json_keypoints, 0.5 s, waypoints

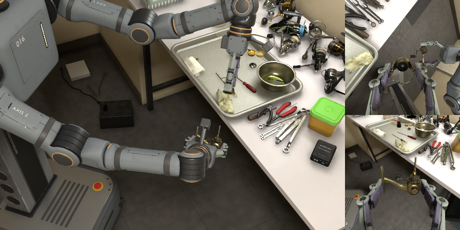R 641 18 91, 0 82 -58, 100 0 0, 80. L 661 180 196, 1 -47 -88, -1 -88 47, 54. Camera 792 -751 1037, -22 65 -73, 95 31 -1
{"right": {"points": [640.9, -79.6, 160.0, 591.0, 18.6, 90.8, 691.3, 18.2, 90.6]}, "left": {"points": [660.0, 236.4, 301.5, 660.1, 147.4, 212.9, 661.1, 212.8, 178.2]}}

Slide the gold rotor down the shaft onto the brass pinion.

{"right": {"points": [640.9, -79.8, 160.1, 594.2, 18.4, 90.9, 688.2, 18.0, 90.7]}, "left": {"points": [662.7, 148.2, 279.0, 663.3, 50.7, 200.7, 663.6, 108.3, 160.5]}}
